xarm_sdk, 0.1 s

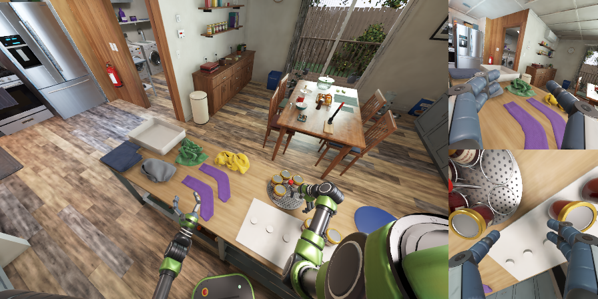R 440 -471 1020, 0 0 -100, -91 -42 0, 78, tips 0 -48 145, 12 47 147, -12 47 147. L 498 144 1113, 98 15 17, 13 -99 11, 76, tips 0 47 145, 12 -46 147, -12 -47 147. Base. Camera 112 -10 1834, 70 -8 -71, -11 -99 0
right.set_servo_cartesian([440.2, -470.8, 1019.7, -179.8, -0.3, -65.1])
right.set_gripper_position(523)
right.move_thumb(0.0, -47.8, 145.2)
right.move_index(11.5, 46.8, 147.0)
right.move_middle(-11.5, 46.9, 147.0)
left.set_servo_cartesian([497.6, 144.1, 1113.2, 33.7, -78.5, 154.2])
left.set_gripper_position(515)
left.move_thumb(0.0, 47.2, 145.3)
left.move_index(11.5, -45.9, 147.2)
left.move_middle(-11.5, -46.8, 146.9)
base.move(0.0, 0.0, 0.0)

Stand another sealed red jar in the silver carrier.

right.set_servo_cartesian([369.8, -501.1, 1017.0, -180.5, -0.3, -71.3])
right.set_gripper_position(526)
right.move_thumb(0.0, -48.2, 145.2)
right.move_index(11.5, 47.2, 147.1)
right.move_middle(-11.5, 47.4, 147.1)
left.set_servo_cartesian([498.0, 144.2, 1113.1, 34.2, -78.5, 153.8])
left.set_gripper_position(516)
left.move_thumb(0.0, 47.5, 145.3)
left.move_index(11.5, -45.5, 147.2)
left.move_middle(-11.5, -46.5, 146.9)
base.move(0.1, 0.1, 0.0)
